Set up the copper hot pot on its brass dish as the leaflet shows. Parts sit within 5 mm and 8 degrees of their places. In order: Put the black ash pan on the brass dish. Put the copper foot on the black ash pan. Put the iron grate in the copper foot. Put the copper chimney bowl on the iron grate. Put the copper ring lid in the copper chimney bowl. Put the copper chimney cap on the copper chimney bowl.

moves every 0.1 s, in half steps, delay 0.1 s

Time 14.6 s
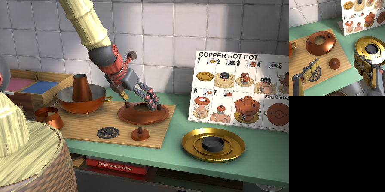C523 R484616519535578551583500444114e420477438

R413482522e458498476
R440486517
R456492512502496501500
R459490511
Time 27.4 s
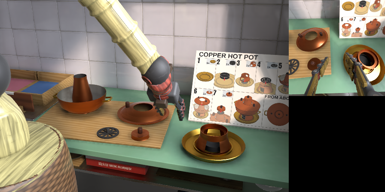C523 R514626510519576562596498474049e437494438

R384504525500486503500
R384504525500486503500
R384504525498484503500
R384508525498484503500
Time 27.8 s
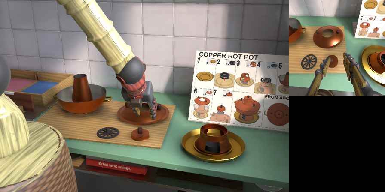C523 R491627515512577563598499482046e427493436

R386510524499486502500
R390514522500488503500
R397514520500490503500
R416518515500492503500
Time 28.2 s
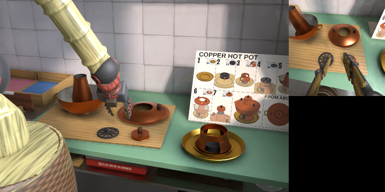C523 R469630520507578563600499490046e418493434

R442518511
R465518506
R482516504
R493508500
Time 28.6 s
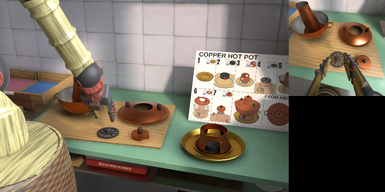C523 R458634523505578563600500493046e417494436

hold
hold
hold
R498498499
